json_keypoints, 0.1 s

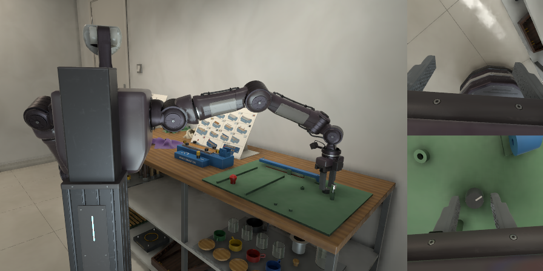R 80 -833 798, 0 0 -100, 44 -90 0, 43. L 554 185 648, 0 0 -100, 0 -100 0, 110. Base. Camera -895 -274 1237, 97 -6 -23, -6 -100 2
{"right": {"points": [80.0, -833.0, 918.0, 66.4, -805.0, 797.9, 94.1, -861.6, 798.1]}, "left": {"points": [553.9, 184.7, 768.4, 553.7, 120.0, 648.3, 553.6, 250.0, 648.5]}, "base": [0.0, 0.0, 0.000]}

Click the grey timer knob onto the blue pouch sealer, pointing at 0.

{"right": {"points": [79.6, -833.1, 905.8, 65.9, -805.2, 785.7, 93.6, -861.8, 785.9]}, "left": {"points": [554.0, 184.8, 768.3, 553.7, 120.0, 648.2, 553.7, 250.0, 648.4]}}
